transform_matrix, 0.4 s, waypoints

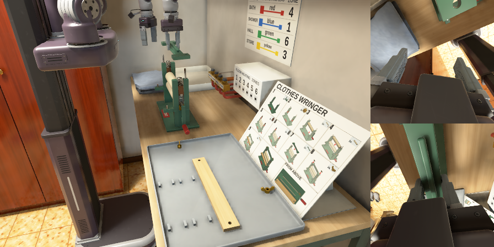R 403 113 349, 1 -1 -100, 100 1 0, 36. L 309 305 349, 0 0 -100, -57 -83 0, 94. Base. Camera 196 -1106 592, 18 86 -47, 98 -22 -3
right matrix: -0.008 1.000 0.005 0.403 1.000 0.008 -0.014 0.113 -0.014 0.005 -1.000 0.349; gripper: 0.036
left matrix: 0.825 -0.565 0.004 0.309 -0.565 -0.825 -0.003 0.305 0.005 0.001 -1.000 0.349; gripper: 0.094
base: 0.000 0.000 0.000

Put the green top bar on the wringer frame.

right matrix: -0.008 1.000 0.005 0.402 1.000 0.008 -0.014 0.108 -0.014 0.005 -1.000 0.351; gripper: 0.026
left matrix: 0.825 -0.565 0.004 0.309 -0.565 -0.825 0.001 0.300 0.002 -0.003 -1.000 0.350
base: 0.000 -0.001 0.000
